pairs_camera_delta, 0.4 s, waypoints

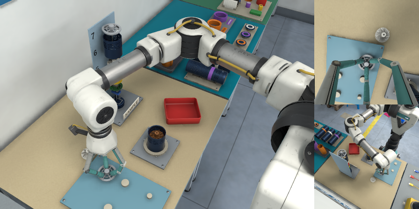R -156 205 843, -5 69 72, 73 -46 50, 22, tips 0 -18 199, 15 9 199, -15 9 199. Camera 785, 6 -69 -72

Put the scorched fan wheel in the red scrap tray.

position x=+13 y=-44 z=-36 grip=-1 thumb thumb_x=+0 thumb_y=+0 thumb_z=+0 index index_x=+0 index_y=+0 index_z=+0 middle middle_x=+0 middle_y=+0 middle_z=+0
